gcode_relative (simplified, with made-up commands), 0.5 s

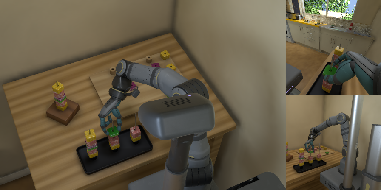R 328 175 137, -57 0 -82, 0 100 0, 19, tips 13 18 105, 13 61 105, 5 37 53. Base. Camera -440 434 1368, 56 -27 -79, -41 -91 2

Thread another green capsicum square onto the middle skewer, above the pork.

G91 G1 X-0.1 Y0.8 Z-17.5 A0.0 B0.0 C0.0 S3.5
